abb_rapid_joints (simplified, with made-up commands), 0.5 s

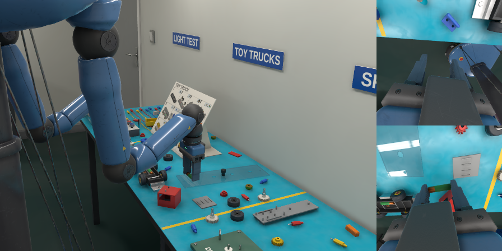R joints 10 2 112 3 -111 17, 441 -268 84, 5 4 -100, -44 -90 -5, 49. L joints 0 10 103 0 -113 -37, 487 215 91, 0 0 -100, -60 -80 0, 52. Torso joints 671. Base. Camera -597 -952 668, 79 53 -31, 56 -83 1
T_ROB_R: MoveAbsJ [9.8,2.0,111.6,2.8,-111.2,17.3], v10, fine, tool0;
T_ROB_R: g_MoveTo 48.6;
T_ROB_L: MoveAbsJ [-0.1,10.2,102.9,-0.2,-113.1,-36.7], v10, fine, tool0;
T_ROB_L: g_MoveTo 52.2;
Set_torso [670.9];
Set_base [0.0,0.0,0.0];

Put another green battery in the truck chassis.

T_ROB_R: MoveAbsJ [-7.2,6.1,108.1,3.3,-112.0,38.4], v300, fine, tool0;
T_ROB_R: g_MoveTo 38.6;
Set_base [0.0,-0.1,0.0];
